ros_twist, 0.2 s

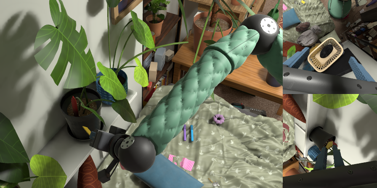R 860 -570 1453, 37 -76 -54, 78 -6 62, 17. L 535 -99 1518, 0 0 -100, 0 100 0, 110. Camera 884 -38 2160, -20 -67 -71, -96 28 1

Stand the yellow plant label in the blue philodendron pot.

right_twist: {linear: {x: -0.117, y: 0.025, z: -0.045}, angular: {x: 0.98, y: -0.40, z: -0.95}}
right_gripper: {position: 0.012}
left_twist: {linear: {x: 0.001, y: -0.001, z: 0.000}, angular: {x: 0.00, y: 0.00, z: 0.00}}
left_gripper: {position: 0.110}
